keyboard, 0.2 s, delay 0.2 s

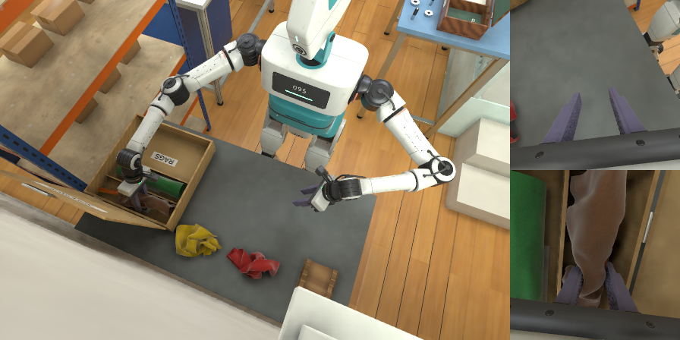R -471 1134 360, -13 94 -30, -36 -33 -87, 34. L 152 1086 368, -46 87 19, 58 13 81, 50. Base. Camera 1983, -2 91 41, 100 2 0

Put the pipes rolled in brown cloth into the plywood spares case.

R> f5 w1 i2 l1 x5
